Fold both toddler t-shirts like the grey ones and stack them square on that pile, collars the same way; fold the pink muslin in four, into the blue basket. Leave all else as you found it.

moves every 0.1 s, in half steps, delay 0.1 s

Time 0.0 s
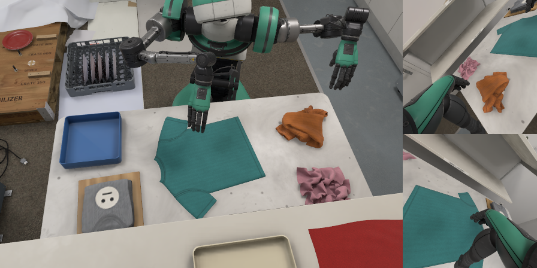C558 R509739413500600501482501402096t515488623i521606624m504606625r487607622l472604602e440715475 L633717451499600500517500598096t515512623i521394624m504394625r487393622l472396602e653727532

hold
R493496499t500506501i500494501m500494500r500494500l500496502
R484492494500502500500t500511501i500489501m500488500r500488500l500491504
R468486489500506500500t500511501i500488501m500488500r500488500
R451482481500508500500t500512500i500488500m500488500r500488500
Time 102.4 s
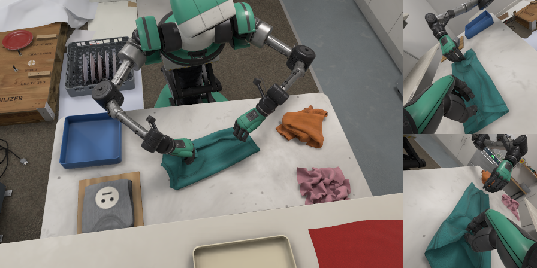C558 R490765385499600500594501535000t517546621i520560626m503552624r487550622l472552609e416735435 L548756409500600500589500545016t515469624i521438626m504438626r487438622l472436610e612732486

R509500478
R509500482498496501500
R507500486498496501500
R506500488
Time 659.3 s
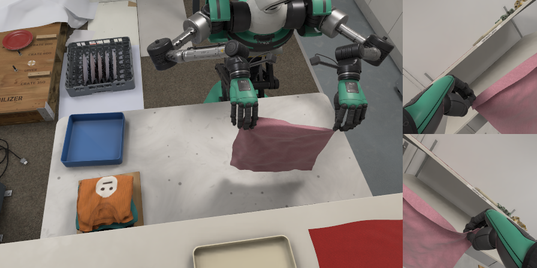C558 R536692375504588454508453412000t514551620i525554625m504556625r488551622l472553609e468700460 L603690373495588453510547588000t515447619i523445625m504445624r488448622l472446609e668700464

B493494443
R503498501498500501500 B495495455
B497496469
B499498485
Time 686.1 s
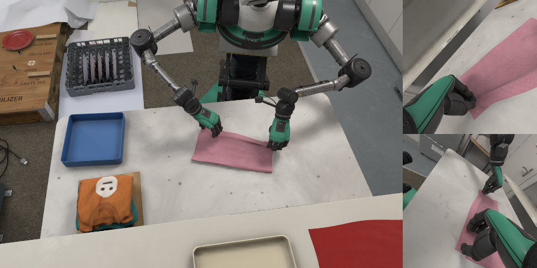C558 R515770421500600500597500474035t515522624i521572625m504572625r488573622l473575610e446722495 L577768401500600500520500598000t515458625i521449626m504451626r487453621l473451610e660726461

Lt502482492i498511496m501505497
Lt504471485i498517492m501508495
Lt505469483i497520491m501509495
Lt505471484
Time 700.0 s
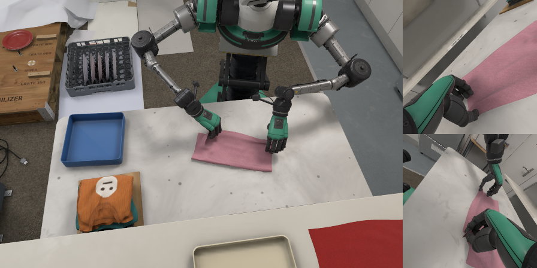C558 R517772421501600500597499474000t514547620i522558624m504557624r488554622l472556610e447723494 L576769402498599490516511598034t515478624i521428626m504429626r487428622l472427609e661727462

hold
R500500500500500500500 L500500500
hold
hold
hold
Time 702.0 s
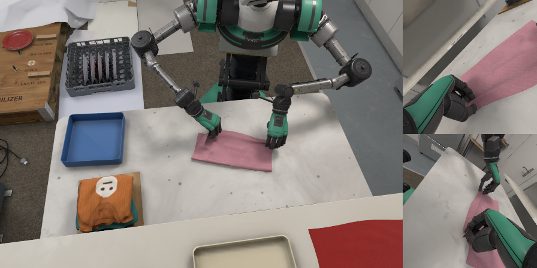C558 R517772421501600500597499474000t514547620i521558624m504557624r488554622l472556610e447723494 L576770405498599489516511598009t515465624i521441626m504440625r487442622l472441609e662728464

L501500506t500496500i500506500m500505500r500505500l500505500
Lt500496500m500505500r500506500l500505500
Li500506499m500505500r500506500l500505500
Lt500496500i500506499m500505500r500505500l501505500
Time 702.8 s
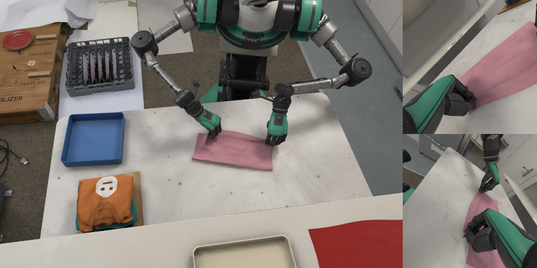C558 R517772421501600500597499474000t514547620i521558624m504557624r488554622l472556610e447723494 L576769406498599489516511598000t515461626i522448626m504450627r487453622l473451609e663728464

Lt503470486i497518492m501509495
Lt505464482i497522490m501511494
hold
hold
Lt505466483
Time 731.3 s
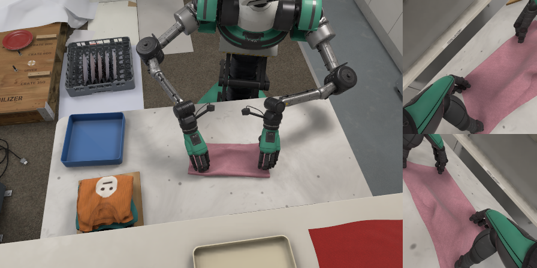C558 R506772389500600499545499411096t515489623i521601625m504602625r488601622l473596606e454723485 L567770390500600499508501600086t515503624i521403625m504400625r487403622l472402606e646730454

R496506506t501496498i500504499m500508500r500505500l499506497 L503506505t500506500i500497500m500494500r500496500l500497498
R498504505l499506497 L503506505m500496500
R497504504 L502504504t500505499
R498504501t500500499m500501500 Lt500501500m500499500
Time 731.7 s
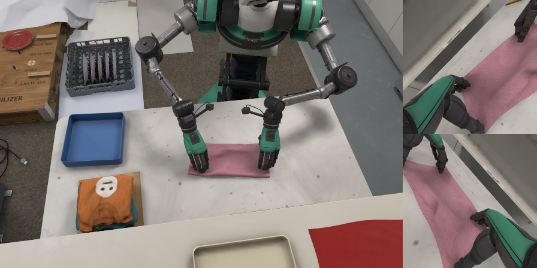C558 R505772390500600498545499411096t515485622i521605624m504610625r487606622l472602603e453724486 L567770391500600499508501600095t515508624i521399625m504395625r487399622l473402606e646730454

R500504500t500502502m500499500 Lt500499500m500501500
Rt499503502m500497500 Lt500494501i500502500r500504500l499500500
Rm500496500 Lt500490502i500505501m500503501
Lt500489502i500506501m500504501r500504500
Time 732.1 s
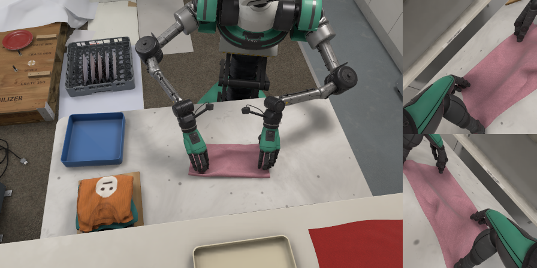C558 R505772390500600498545498411096t515486622i521606624m504611625r487607622l472604602e453724486 L567770391500600499508501600095t515508624i521400625m504395625r487399622l473403606e646730454

Rt500502501m500496501 Lt500493502i500503501r500503500
Rt500503501 Lt500498500
Rm500496501 Lt500501500i500498500m500501500l500498499
hold
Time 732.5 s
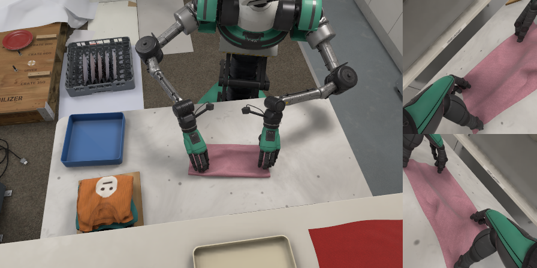C558 R505772390500600499545499411096t515487623i521606624m504608625r487607622l472604602e453723486 L567770391500600500508500600085t515501626i521404627m504397625r487404622l473405607e646730454

Rm500496501
hold
Rm500496501
Rt499504501i500499501m500495501r500499500l500499500
R498502501 L500502500
R498498501 L500498500
R500494500 L500492500
R500488500 L500486500
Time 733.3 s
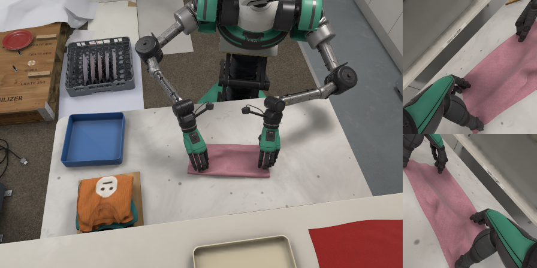C558 R505772390500600499545499411096t515490624i521604625m504604626r487606622l472603602e452723486 L567770391500600500508500600087t515502626i521403626m504397625r487404622l473405607e646730454

R500482500t500499500m500500499 L500482500t500505499i500496499m500502500r500494500l499494497
R500482500t501500500i500499500m500500499r500497500l500500501 L500482500t500503499i500499499m500504500r500497500l499496498
R500484500500498500500 L500484500500502500500t501500500m500501500r500501500l499498499
R501482502502494499500t500503501i500498500m500498500r500497500l500497502 L502486499500508500500t500502499i499500500m500501500r500500499
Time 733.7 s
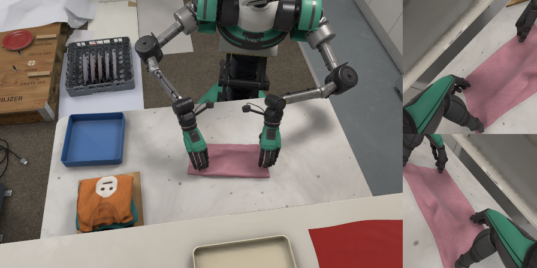C558 R505769390500600499545499411096t515490624i521602625m504603625r487605622l472604602e452722486 L567767391500600500508500600090t515505625i521401626m504399625r487400622l473404606e646729454

R504482503502488499500t500506501i500502499r500497500 L501484497500516500500t500499500i500501500r500502500
R508482503500482500500t500503500i500505498r500500499l500501500 L502484495500524500500t500493501i500505501m500503500r500503500l500499500
R513482505500480500500t500503500i500502499m500496500r500496500l500499500 L502486490500528500500t500500499i500501500m500501500r500501500
R518480505500480500500t500503500i500502499m500495500r500495500l500496502 L503486488500528500500t500498500i500503500m500505500r500504500l500501500
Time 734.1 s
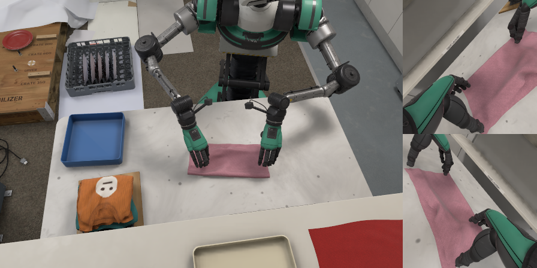C558 R505765391500600500552499415089t515496625i521597627m504601625r488601622l472602604e453721485 L567763391500600500519500598086t515503625i521403626m504401625r487403622l473405607e648727454

R521482508500480500500i500502499m500495500 L502486486500528500500t500500499i500502499m500505500r500504500
R524482509500480500500t500505500i500499498m500495500r500495500l500496502 L503486483500526500500t500496500r500505500l500502501
R528484509502480499500t500502500i500498499m500499500r500498500l500499500 L502488481500526500500i500503500m500505500r500504500l500502501
R528486509503480501500t500508501i500502499m500498500r500498500 L502490481500528500500t500496500i500505500m500505500r500505500l500504502
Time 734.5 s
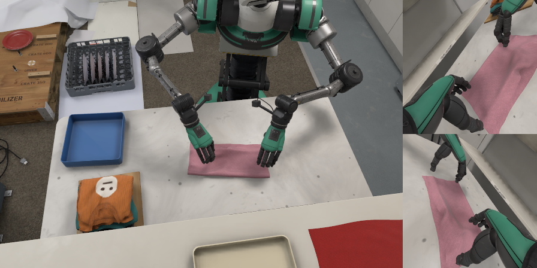C558 R510761392500600499565499424082t515499625i521596627m504595625r488596622l472596607e454721483 L568761387500600500539500592079t515500625i521407625m504406625r487408622l473406607e650725454

R530490508501480502500t499500500i500505499l500499501 L503492483501528502500t500497500i500506500m500505500
R533492509500478500500t500503499i500498499m500495500r500495500l500496501 L503494483501528502500t500497500m500505500r500505500l500505501e501488497
R536496510500478500500t500500499i500491499m500495500 L503498483500528500500t500497500i500504500m500505500r500503500
R537498509500478500500t500502499i500490499m500495500r500495500l500495501 L501498484500530500500t500497500i500505500m500505500r500504500l500504500
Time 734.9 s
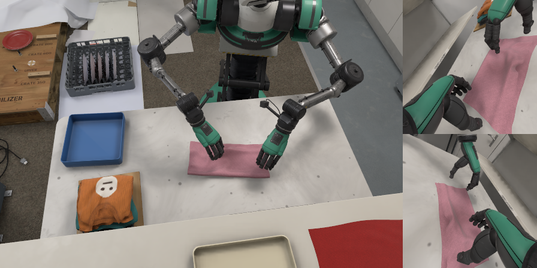C558 R517759394500600500576500435078t515502625i521597626m504593625r488593622l473592608e456721480 L568759383500600501558500582069t515496625i521412625m504412625r487413622l473411609e650724454

R542500509502478499500t500505500i500496500m500495500r500495500 L499500483500534500500t500497500m500504500
R549500510500476500500t500505500i500494500m500495500r500495500l500496500e519498480 L500500480500536500500t500497500i500505500m500505500r500504500l500504500
R556500511500476500500t500506500i500494500m500495500r500495500 L500502480500536500500t500497500
R561500511500476500500t500505500m500495500r500495500l500495500 L498502481500536500500t500493500i500505500m500505500r500505500l500504500
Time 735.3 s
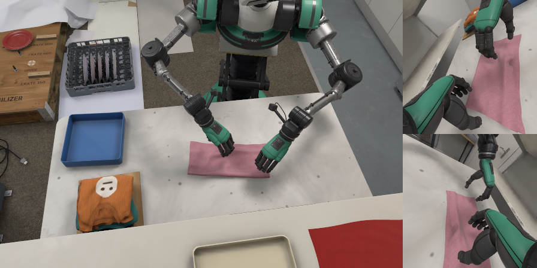C558 R526759396500600500586500449065t515507624i521587625m504586625r488587622l473587609e460721476 L568759379501600501576499565061t515493625i521417625m504417625r487417622l473416609e647723452

R565498511500476500500t500505500i500495500m500495500r500495500 L499502483500534500500t500496500
R565500511500476500500t500505500i500495500m500495500r500495500l500495500 L499500483500534500500t500496500i500505500m500504500r500505500l500504500
R562500510500476500500t500504500i500495500m500495500r500495500 L499502485500536500500t500496500i500503500m500503500
R560502509499478498500t500504500i500495500m500495500r500495500l500495500 L499502489500534500500t500496500i500504500m500504500r500504500l500504500
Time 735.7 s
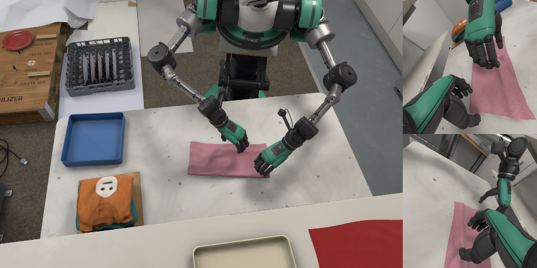C558 R540759399500600501594501465052t515513624i521580625m504580625r488581622l473581609e468722471 L568759376501600501591499542050t515488625i521423625m504422625r487422622l473420609e640722449

R557502508499478498500t500504500m500496500r500495500 L499502494498532501500t500495500i500503500m500503500
R553502508500482500500t500504500i500496500m500495500r500495500l500495500 L499502498498526501500t500495500i500505500m500505500r500504500l500504500
R552502506500486500500t500504500i500496500r500496500e533494482 L500502500500518500500t500495500i500503500l500503500
R548506504500488500500t500504500i500496500m500495500r500495500l500495500 L500502500500514500500t500495500i500504500m500505500r500505500l500504500
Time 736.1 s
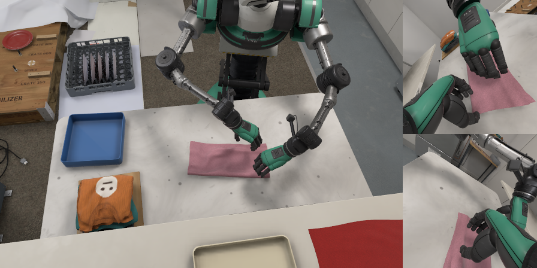C558 R552759401500600500598500481042t515517624i521575625m504575625r488575622l473576609e476723466 L568760374500600500598500520041t515483625i521427625m504427625r487426622l473424609e633721447

R546508505500490500500t500504500i500496500m500496500 L500504500500512500500t500495500i500503500m500503500l500503500
R543512506500490500500t500504500i500496500m500495500r500495500l500495500 L500506500500512500500t500495500i500504500m500504500r500505500l500505500
R537510503500490500500t500504500i500496500 L500504500500510500500t500494500i500503500
R532508502500492500500t500504500 L500504500500508500500t500493498i500503499m500502499r500502500
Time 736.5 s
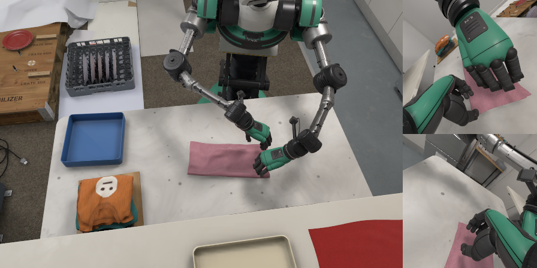C558 R562762402500600501599500489033t515522624i521569625m504569625r488569622l473571609e483723463 L568761374500600501600500510030t515477625i521432625m504432625r487431622l473429609e630720446

R523506502500496500500t500504500 L501502502500506500500t500498500i500501500m500501500
R512504501499498498500t500505499i500498500m500498500 L501500502500504500500
R505500502499498498500t499500500i501500500m500499500 L500500500t500501501
Rt500503500i500499500
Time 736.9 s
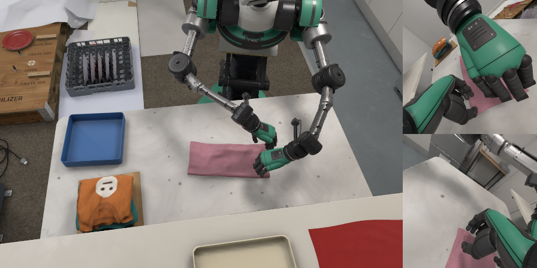C558 R567763402500600501600500493025t515526624i520567625m504567625r488567622l473569609e488723462 L568762374500600501600500505024t515473624i521434625m504434625r487433622l473431609e628720446

Rt500507498i500497499m500498499
Rt500501500i500500501m500501500
R500502500i500501500 L500500500
R499506498t500496501 L500504500
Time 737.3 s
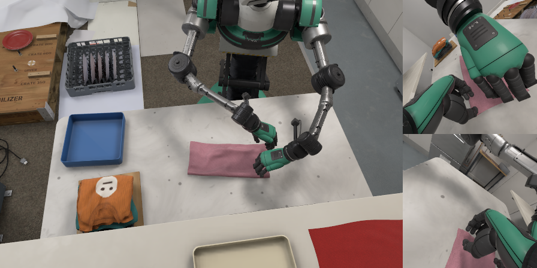C558 R568763402500600501600500494019t515531623i521564625m504565625r488567622l473569609e488723462 L568762374500600501600500505024t515472625i521434625m504434625r487433622l473431609e628720446

R501512497500498500500 L498512501
R503518496 L498518501500502500500
R503524496498498501500 L496522502
R503526496498496501500 L496522502500502500500
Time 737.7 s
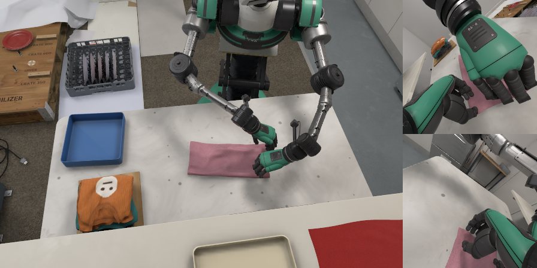C558 R568766402500600501600500495024t515528624i521566625m504567625r488567622l473569609e489724462 L568764374500600501600500504024t515472625i521434625m504434625r487433622l473431609e627721446

R505522496 L496522502
R503516496 L498516501497502499500
R501510497 L500510500
L500502500500500500500
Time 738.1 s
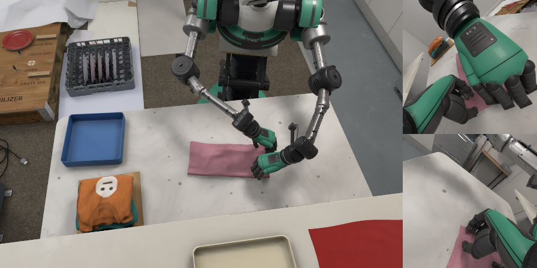C558 R569771401500600500600500497024t515528624i521566625m504567625r488567622l473569609e491726462 L567769374500600500600500503024t515472625i521434625m504434625r487433622l473431609e626722447

R500500500500498500500
hold
hold
L500500500
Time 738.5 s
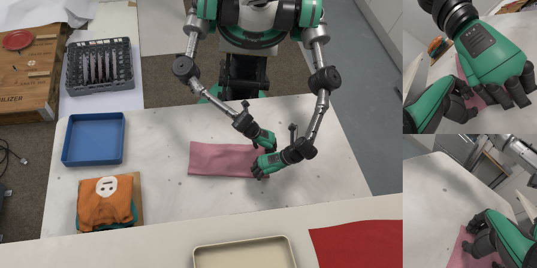C558 R569771401500600500600500497024t515528624i521566625m504567625r488567622l473569609e491726462 L567769374500600500600500503024t515472625i521434625m504434625r487433622l473431609e626723447

R501502502 L500502500
R501504502 L500504500
R498506501 L501506502
R498506501
R500508500 L500506500m500499500
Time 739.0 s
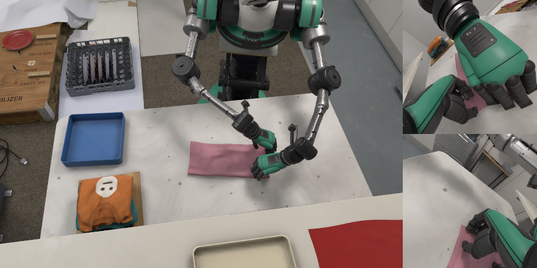C558 R569772401500600500600500497024t515528624i521566625m504567625r488567622l473569609e491727462 L567770374500600500600500503023t515472625i521434625m504434625r487433622l473431609e625723447

Rm499500500
Rt500499500i500502500r500499500
Rt500504500i500499500m500499500r500495500l500495500 Lt500501499
R500506500t501508499i500497500m500498500
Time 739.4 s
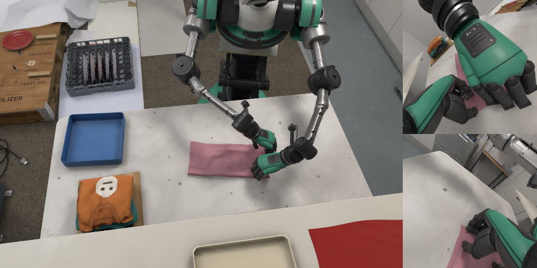C558 R569772401500600500600500497024t515527624i521567625m504566625r488567622l473569609e491727462 L567770374500600500600500503023t515472625i521434625m504434625r487433622l473431609e625723447

Rt501510498i500496499
Rt501507499m500498500r500498500
Rt500502500i500499500r500498500l500498500 Lt501499500r500503500l500503500
R497504499t500498501 Lt501494500i500503500m500501500r500505500l500505500
